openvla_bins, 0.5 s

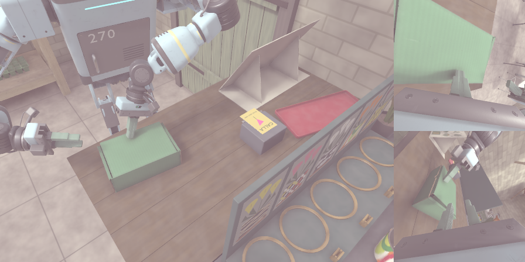R -356 29 775, 98 4 19, 18 -50 -85, 28. L -220 9 863, -26 89 38, -79 3 -61, 0. Base. Camera 736, 0 -69 -73

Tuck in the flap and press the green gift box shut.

214 102 149 121 127 131 65 134 124 116 140 134 126 1 128 128 128
